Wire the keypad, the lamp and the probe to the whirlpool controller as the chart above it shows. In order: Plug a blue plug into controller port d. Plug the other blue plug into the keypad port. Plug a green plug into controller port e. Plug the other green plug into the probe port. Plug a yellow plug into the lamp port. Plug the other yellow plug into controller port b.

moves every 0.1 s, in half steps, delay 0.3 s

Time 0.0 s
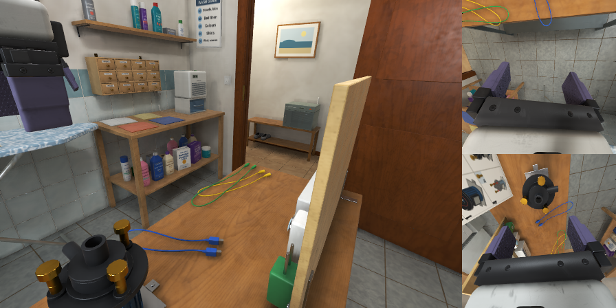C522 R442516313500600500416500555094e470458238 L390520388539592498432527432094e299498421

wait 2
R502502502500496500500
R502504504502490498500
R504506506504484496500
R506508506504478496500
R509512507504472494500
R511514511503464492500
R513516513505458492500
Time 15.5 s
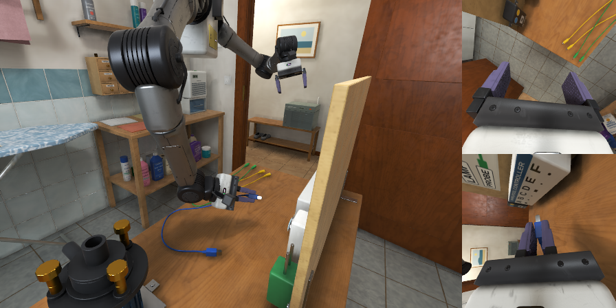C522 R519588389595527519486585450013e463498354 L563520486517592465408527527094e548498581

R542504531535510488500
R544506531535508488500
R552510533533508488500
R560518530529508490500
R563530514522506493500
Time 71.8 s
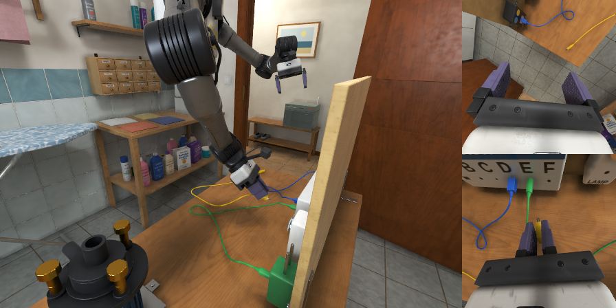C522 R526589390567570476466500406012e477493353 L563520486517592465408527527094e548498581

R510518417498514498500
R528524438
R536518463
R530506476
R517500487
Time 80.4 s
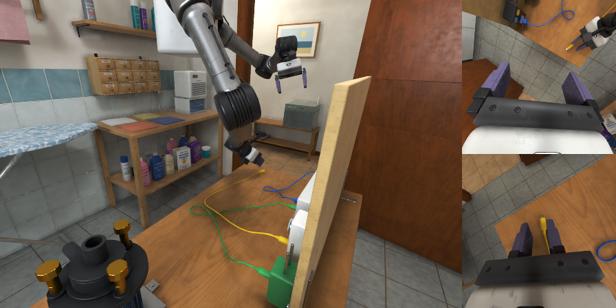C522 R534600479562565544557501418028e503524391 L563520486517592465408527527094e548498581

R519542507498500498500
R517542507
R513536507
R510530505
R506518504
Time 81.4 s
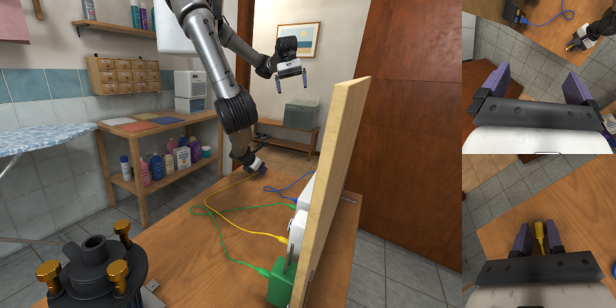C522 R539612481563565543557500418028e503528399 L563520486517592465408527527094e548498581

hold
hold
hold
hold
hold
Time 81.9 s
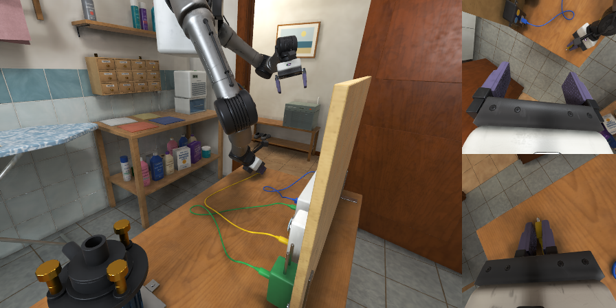C522 R539612481563565543557500418013e502528399 L563520486517592465408527527094e548498581

R500482500
R500460500500502500500
R502434498500506500500e522474472
R502418496498512502500
R505416486496522504500
R506428474497530508500
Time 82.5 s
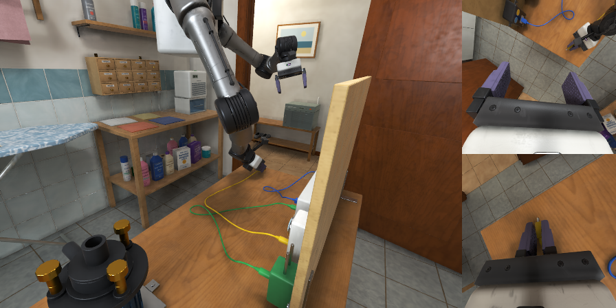C522 R539608481563565543556500417012e503527397 L563520486517592465408527527094e548498581

R507448459495534510500
R513464449495534514500
R514480443495534516500
R516492439495534514500
R516500439495534512500
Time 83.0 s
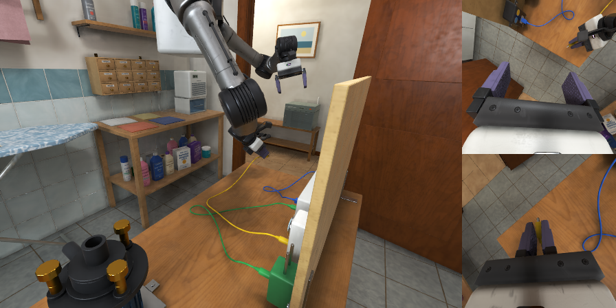C522 R540589475566570527538500408012e506521389 L563520486517592465408527527094e548498581

R516504435497534512500
R517504433500536506500
R515506431500536500500
R513508433500536494500
R516508435497534488500
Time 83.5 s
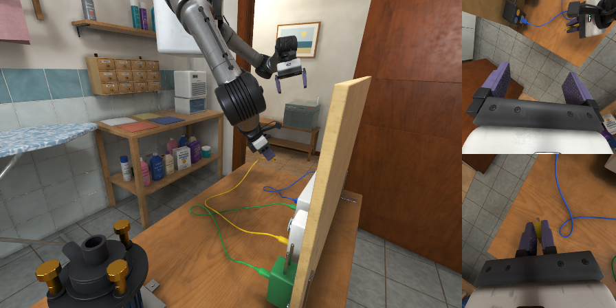C522 R544586459562579505508500400012e504517383 L563520486517592465408527527094e548498581

R514508437497534484500
R512506439495534484500
R514508439495534484500e488504497
R518508439495532484500
R521512432493532488500
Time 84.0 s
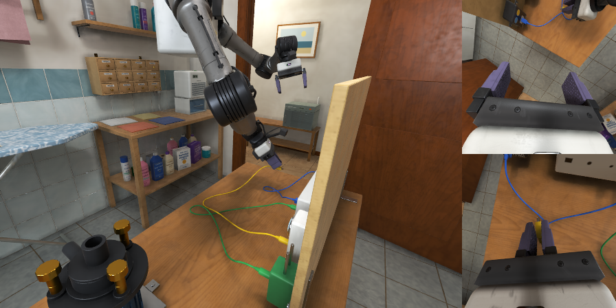C522 R548588442565575484477500403012e498517379 L563520486517592465408527527094e548498581

R525516430495532492500
R536520437498524494500
R543522449498512498500
R540516465500504500500
R531506478
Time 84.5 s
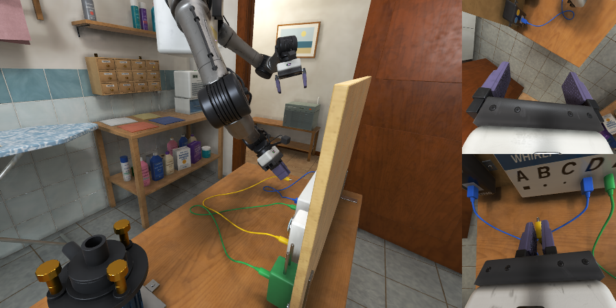C522 R552591425565566461449500414012e495518378 L563520486517592465407527527094e548498581

R517500489500500500500
hold
hold
hold
R502500500
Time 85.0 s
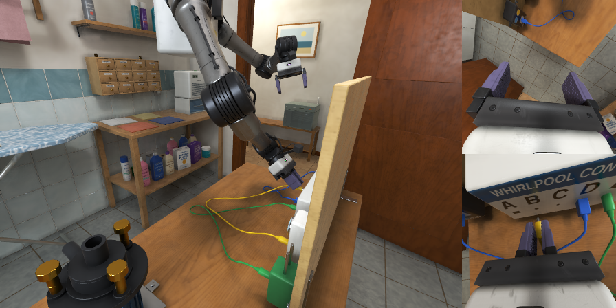C522 R561594416563565457444500417012e498517378 L563520486517592465408527527094e548498581

R506502498
R510502495
R510500493
R510500493
R510500493
R510500493
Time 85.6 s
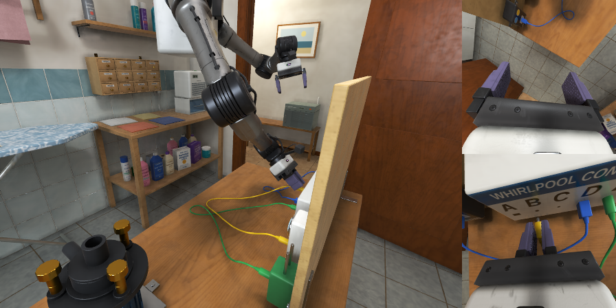C522 R562595415563565457444500417012e498517379 L563520486517592465408527527094e548498581

R510498493
R510498493
R510498495
R512498493498500498500
R513498491
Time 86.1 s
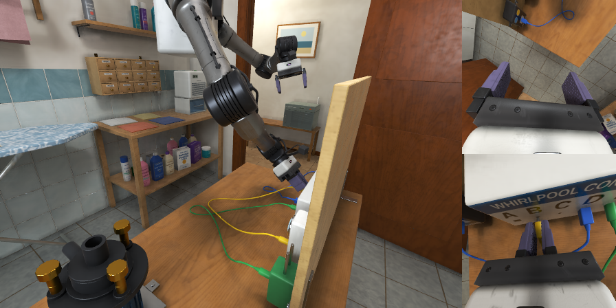C522 R564595414563565457444500417012e499517378 L563520486517592465408527527094e548498581

R517496489
R519496489
R521496487498500496500
R525494484
R525494484
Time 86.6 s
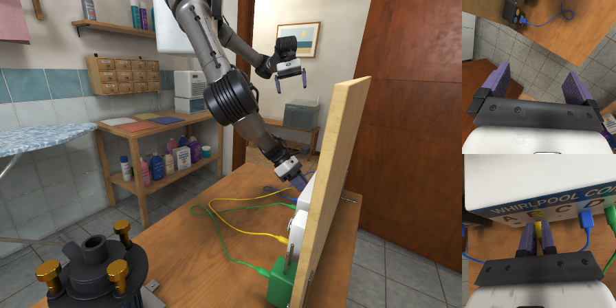C522 R565595413563565457444499417012e499516378 L563520486517592465407527527094e548498581

hold
hold
hold
R515496491
R512496493
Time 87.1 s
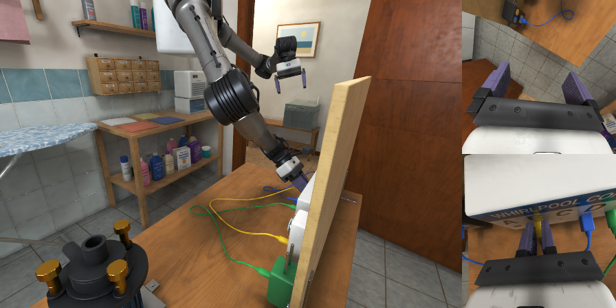C522 R567595412563565457444499417012e500516378 L563520486517592465407527527094e548498581

R506498498500500496500
R502500500500500498500
R498500502500500500500
R494502504
R492502505
hold
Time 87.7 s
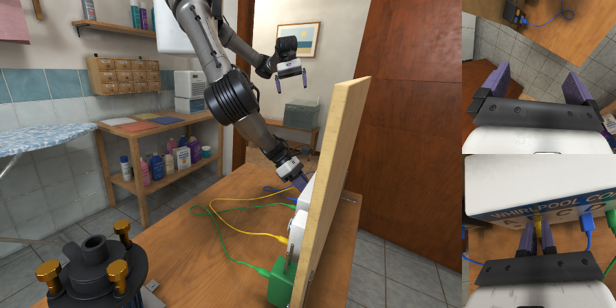C522 R567595412563565457444500417012e499516378 L563520486517592465407527527094e548498581

R492502507502500502500
hold
hold
R498500502500500500500
hold
hold
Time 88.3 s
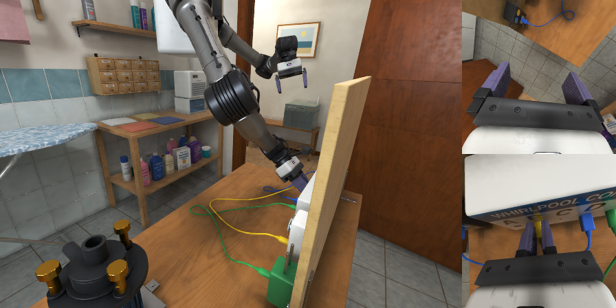C522 R567595412563565457444500417012e499516379 L564520486517592465408527527094e548498581

hold
R500500500
hold
hold
hold
R500500500500500500516
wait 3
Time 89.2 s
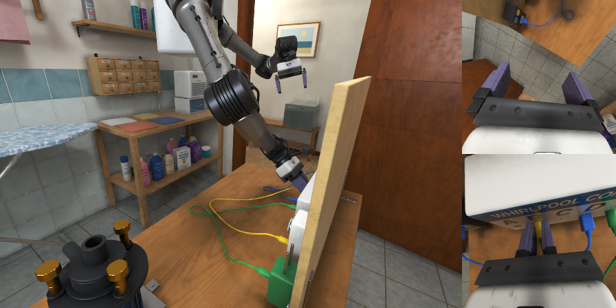C522 R567595412563565457444500417012e499516378 L563520486517592465408527527094e548498581

hold
hold
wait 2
R485488511500500502500
R467474522500500502506
R454452529
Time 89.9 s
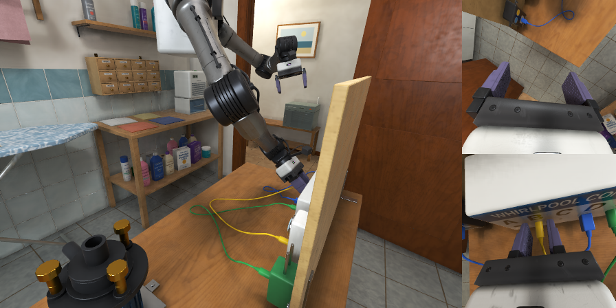C522 R567595412563565457444500417028e499516378 L563520486517592465408527527094e548498581

R448430532502500502527
R445414524504500506500
R443410512505498508540
R437410494505498508535
R434414478505500508540
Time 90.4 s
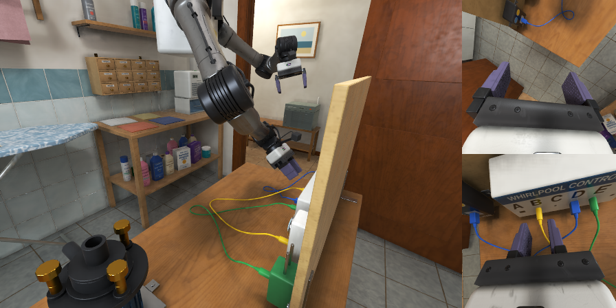C522 R556583419562566458444500417035e496514375 L563520486517592465408527527094e548498581

R431422461505500508536
R432432448505500508500
R434438440505500508500
R438444442505498508500
R453458455
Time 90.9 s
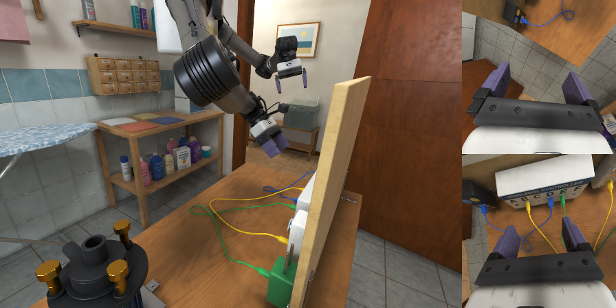C522 R539561414557573462445500416080e488503361 L563520486517592465408527527094e548498581

R468474470
R485488485
hold
hold
hold
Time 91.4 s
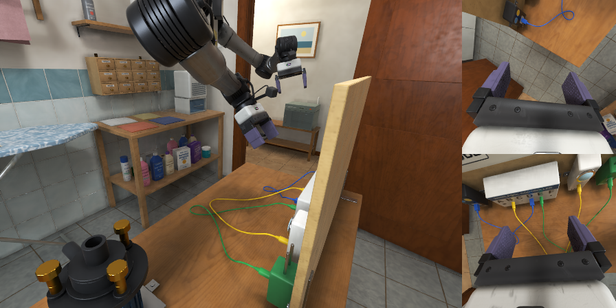C522 R527550403555576465446500416094e475484349 L563520486517592465408527527094e548498581

hold
hold
hold
hold
hold
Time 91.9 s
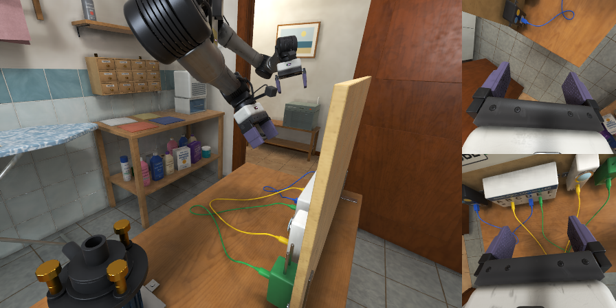C522 R526549403555576464446500416094e475483348 L563520486517592465408527527094e548498581

hold
hold
hold
hold
hold
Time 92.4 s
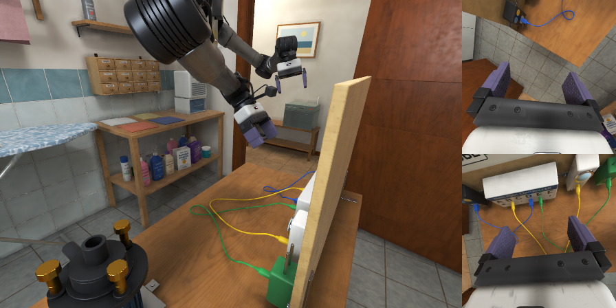C522 R526549403555576464446500416094e475483348 L563520486517592465408527527094e548498581

done
